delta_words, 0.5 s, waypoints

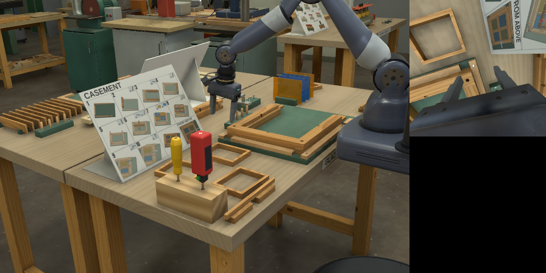R 40 537 1532, -9 99 7, -79 -12 60, 74. Base. Camera 642, -2 38 93, 100 4 0

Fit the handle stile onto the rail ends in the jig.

R left 60 down 1 away 193 tipaway 3 tipleft 4 B500500500
